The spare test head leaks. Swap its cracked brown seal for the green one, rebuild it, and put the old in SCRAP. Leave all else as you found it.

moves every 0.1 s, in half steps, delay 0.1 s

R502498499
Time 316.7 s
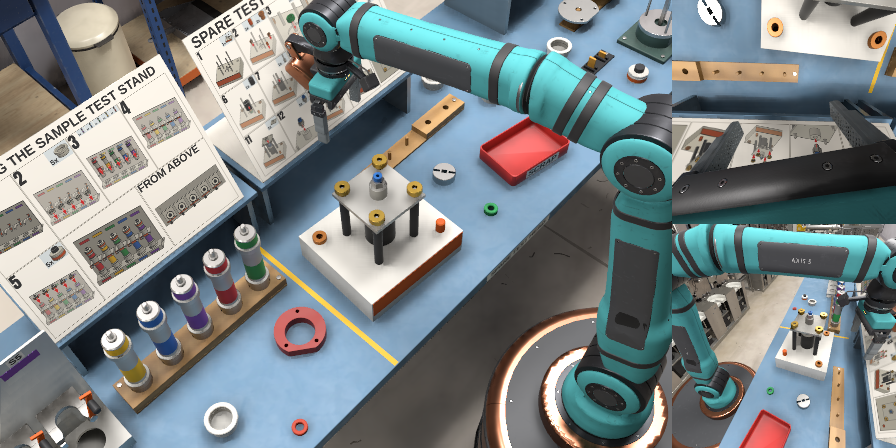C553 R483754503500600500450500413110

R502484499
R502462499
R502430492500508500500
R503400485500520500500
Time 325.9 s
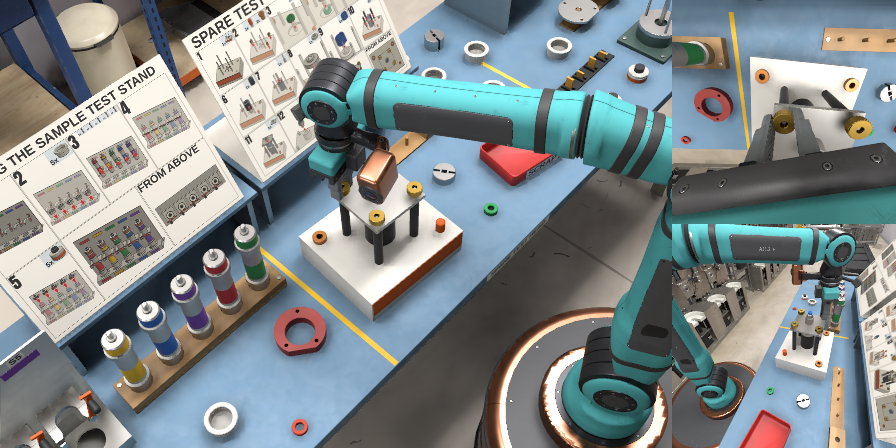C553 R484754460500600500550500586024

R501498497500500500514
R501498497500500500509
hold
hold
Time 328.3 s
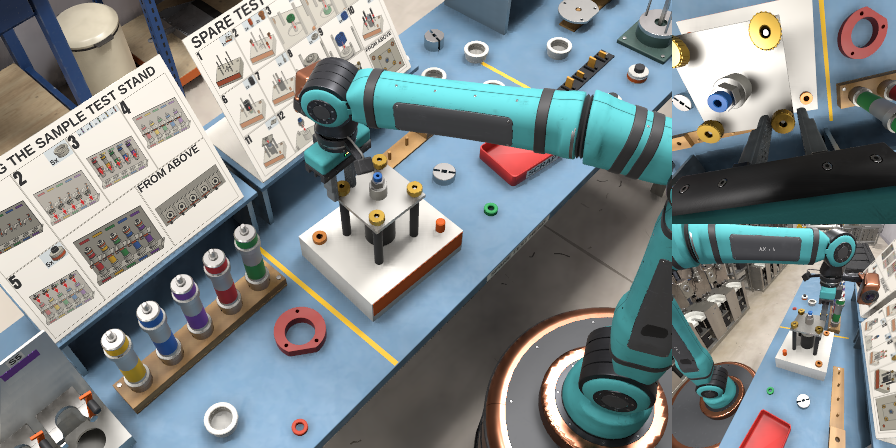C553 R484754459499600499422499437033

R503498499501650498500
R502498501501648498500
R502498500498648498500
R502498500498648498500
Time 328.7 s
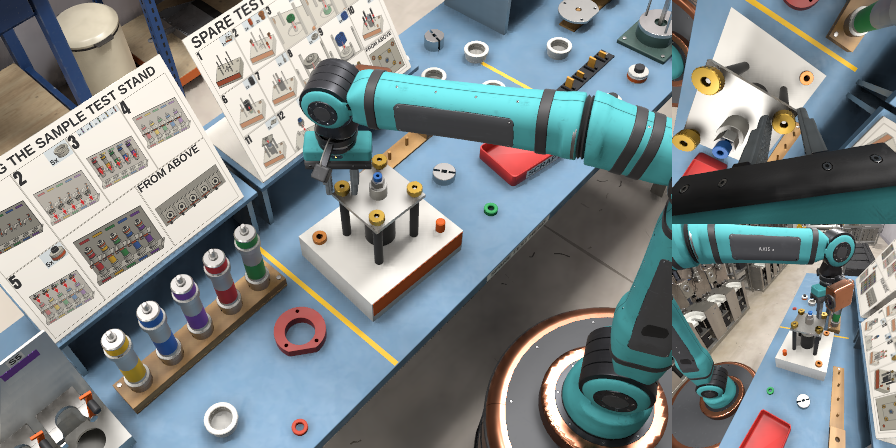C553 R484754459499600500401499516033

R502498499499648498500
R502498499500648500500
R502496499500628500500
R501498498500592500500
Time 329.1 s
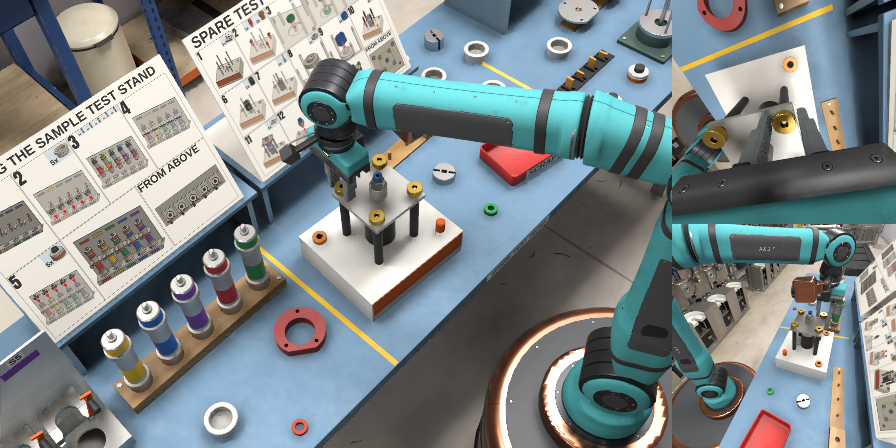C553 R484754459500600500445500583033

R503498499498554499500
R502498501
hold
hold
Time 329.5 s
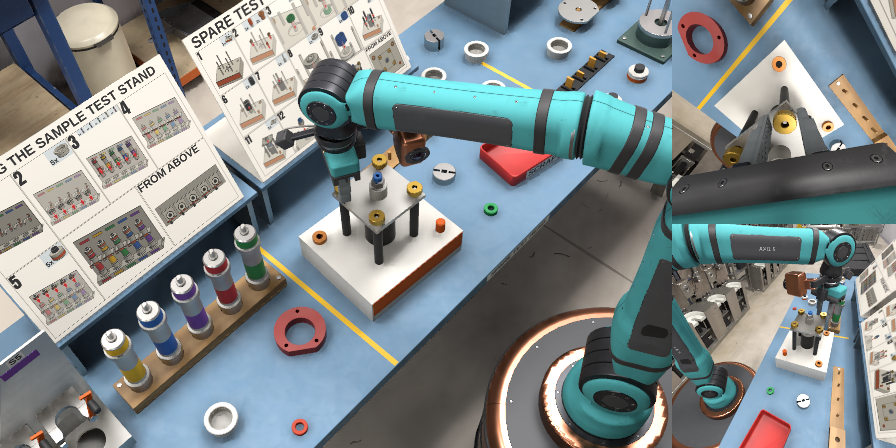C553 R484754460500600500474500597033

R502498499500500500467
hold
hold
hold
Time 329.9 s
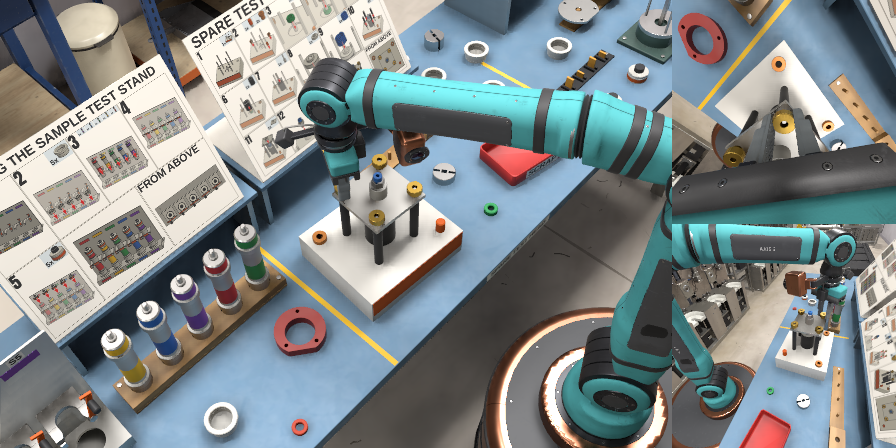C553 R484754460500600500475500597024

R502498499500474500500
R502498499500430500500
R502498499500388500500
R503498499499364502500
R501498498499356502500
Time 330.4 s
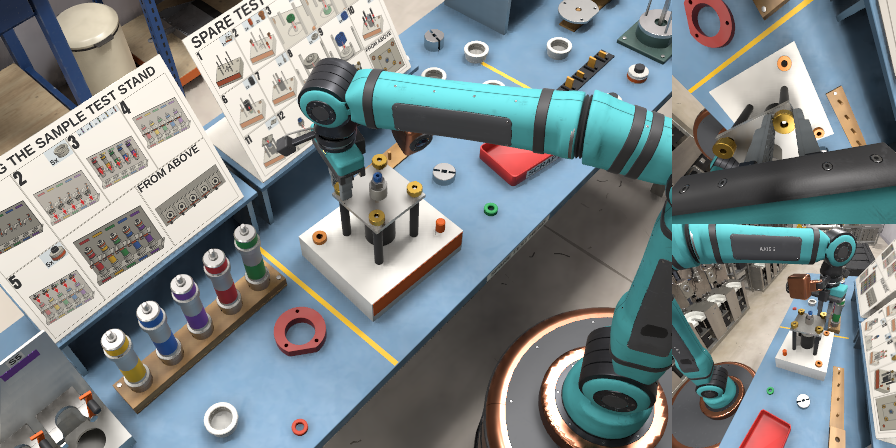C553 R484754460500600500448500585024

R501498499499352501500
R502498499501352502500
R502498499501352502500
R500498500500352502500
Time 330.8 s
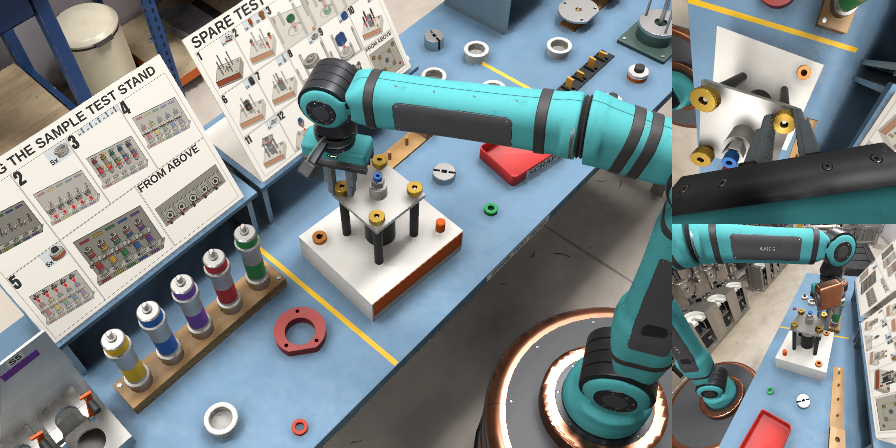C553 R484754459500600500402500520024

R500498500500350502500
R500498500500350502500
R500498500499350502500
R500498500499352502500
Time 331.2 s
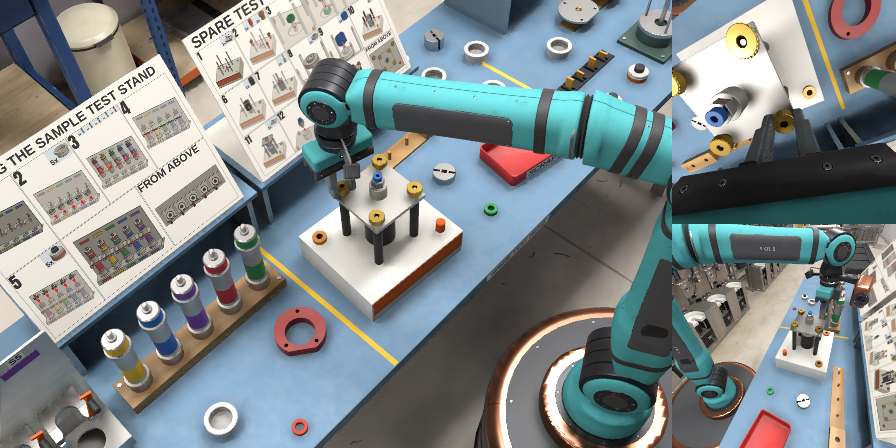C553 R485754460501600500419500441024

R499498498498352501500
R499498498498352501500
R499498498498352501500
R498498498498352502500
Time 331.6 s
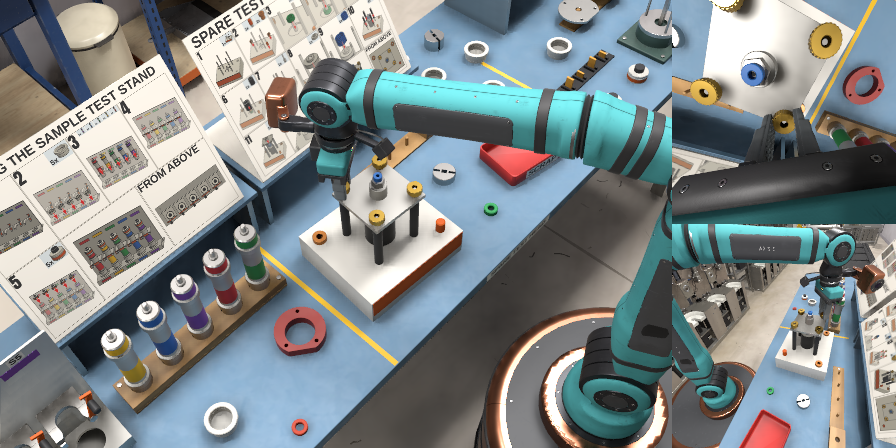C553 R485754460500600500490500401024

R498498498498352502500
R499498497497350501500
R499498497497350501500
R500498497497350500500
